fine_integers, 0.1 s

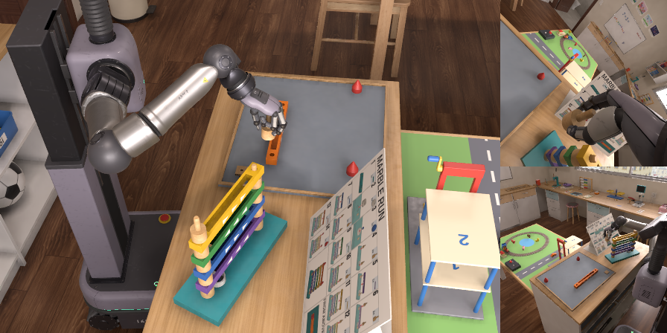R 465 -293 1090, 0 0 -100, 96 -28 0, 24, tips 14 21 105, 19 59 107, 4 56 105, -9 34 56. Base. Camera 447 -1278 1961, -2 70 -71, 100 -1 -3
46456,-29294,108964,-25130,-18832,-89,2447,1399,2062,10482,1853,5915,10675,351,5622,10528,-856,3403,5565,0,0,0

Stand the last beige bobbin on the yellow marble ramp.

44357,-35168,111095,-25608,-18163,-98,974,1490,3854,9990,1782,5046,10499,394,4947,10266,-857,3400,5570,5,19,-1
